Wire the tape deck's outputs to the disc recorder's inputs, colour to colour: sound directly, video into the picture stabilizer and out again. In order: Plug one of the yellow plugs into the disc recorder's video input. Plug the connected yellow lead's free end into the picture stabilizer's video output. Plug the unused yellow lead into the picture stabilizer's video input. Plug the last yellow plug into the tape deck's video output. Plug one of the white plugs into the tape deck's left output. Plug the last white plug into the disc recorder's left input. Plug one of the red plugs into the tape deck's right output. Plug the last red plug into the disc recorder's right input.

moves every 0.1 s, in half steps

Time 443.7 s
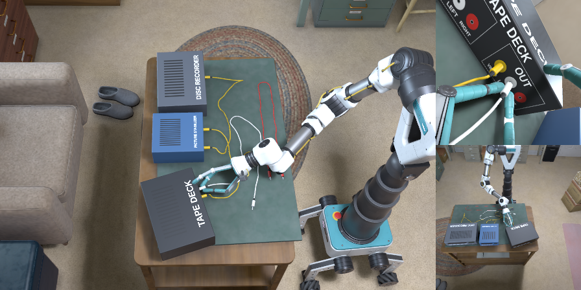C560 R497936452416545470451458576044t500487698i558532700m495504699e628904529

R498510499492504506500
R498510499492504506500t501517494
Rt501516494i473492499m513478490
hold
hold
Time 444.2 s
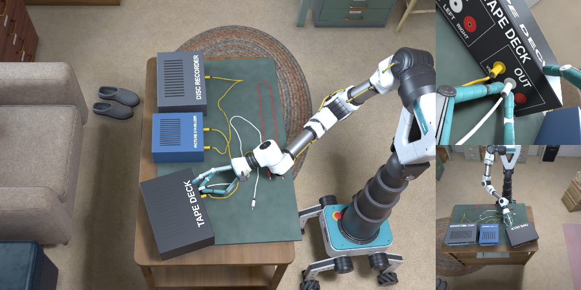C560 R496936451414541470453459578043t500487698i557532700m495504698e631906526

R501508502
hold
Rt501517494i474491499m512478491
R499508502498502501500t501520492i470489498m515476488
R498510499495504505500t501521492i469488498m516475488
R496510499494504507500t501521492i469488498
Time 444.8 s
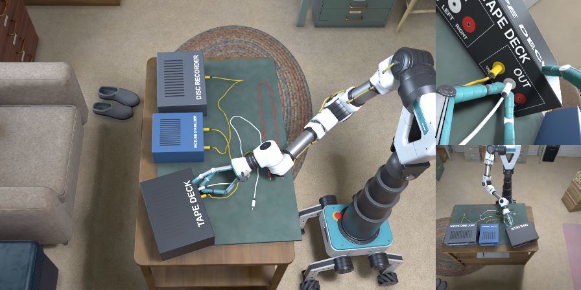C560 R496936451413539470454459579042t500487698i556531700m495504698e632906525

R495512496494504509500t501520493
R494512498494504509500
hold
hold
Rt501520493m515474489
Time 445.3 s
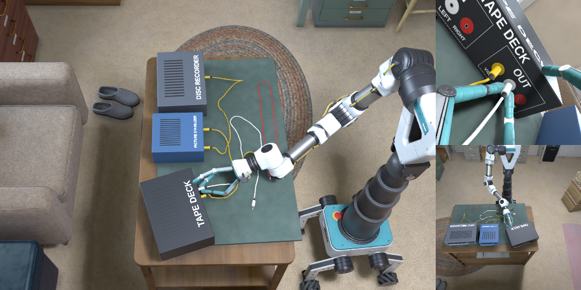C560 R495936451411535470457459581042t500487698i556531700m496504698e635909520

hold
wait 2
Rt501520493i470490498m514473489
hold
hold
R494508500497502503500
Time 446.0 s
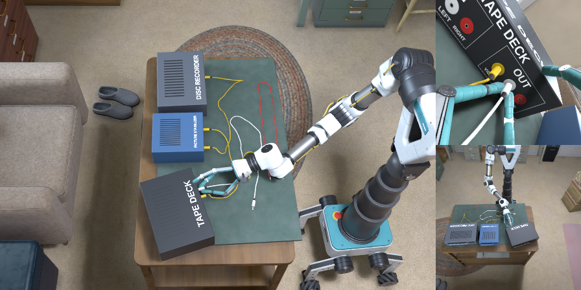C560 R495936451411535470457459581042t500487698i556531700m495503698e636909520

R490510497496502507500
R488512497497502510500
R488514497497502510500
R490514497
hold
